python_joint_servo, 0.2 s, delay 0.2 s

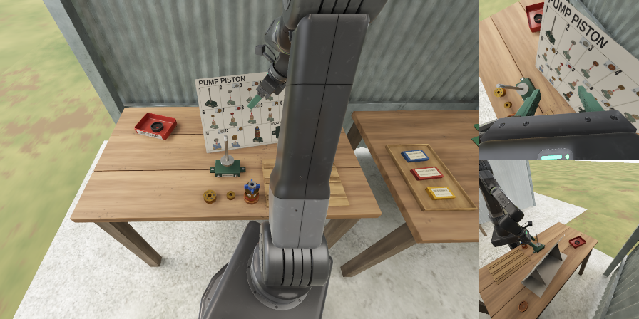R joints -26 31 82 32 58 101, 516 270 1073, 0 50 -86, 100 -1 0, 75. Torso joints 508. Base. Head 26 51. Camera -100 35 1544, 56 28 -78, 44 -90 0
arm.servo_j([-0.447, 0.537, 1.426, 0.566, 1.005, 1.757])
arm.gripper.move(0.075)
torso.move(0.508)
base.move(0.000, 0.000, 0.000)
head.move(0.455, 0.891)

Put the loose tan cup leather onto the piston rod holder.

arm.servo_j([-0.249, 0.603, 1.333, 0.565, 1.106, 1.640])
